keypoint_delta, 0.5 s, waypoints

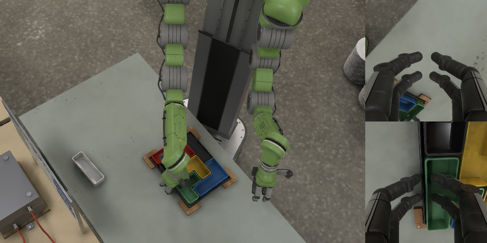R 84 1622 664, 4 100 5, 79 -6 61, 14, tips 18 -14 146, 18 15 146, -18 15 146, -18 -15 146. L 386 1525 595, -2 95 -31, -10 -31 -95, 12, tips 18 15 147, 18 -14 146, -18 -14 147, -18 14 146. Base. Camera 2512, 6 86 50, 100 -7 0

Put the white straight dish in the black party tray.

R500476501495500496503500501t500500500i500501500m500501500r500500500 L501499499499503506499500497i500500500m500500500 B500500500
